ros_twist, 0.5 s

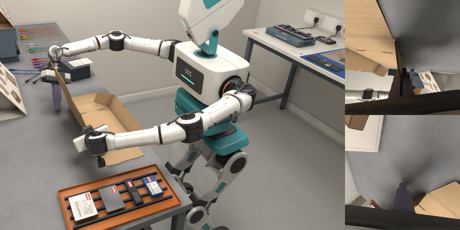R 639 -296 907, 20 62 -76, -85 -27 -45, 0. L 594 -28 937, -11 -90 -42, 97 0 -25, 3. Base. Camera 886 1015 1708, -47 -70 -54, -85 51 8

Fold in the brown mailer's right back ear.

right_twist: {linear: {x: -0.105, y: -0.021, z: 0.023}, angular: {x: -0.11, y: -0.04, z: -0.03}}
right_gripper: {position: 0.000}
left_twist: {linear: {x: 0.000, y: 0.000, z: 0.000}, angular: {x: 0.00, y: 0.00, z: 0.00}}
left_gripper: {position: 0.000}
cmd_vel: {linear: {x: 0.000, y: 0.000}, angular: {z: 0.000}}
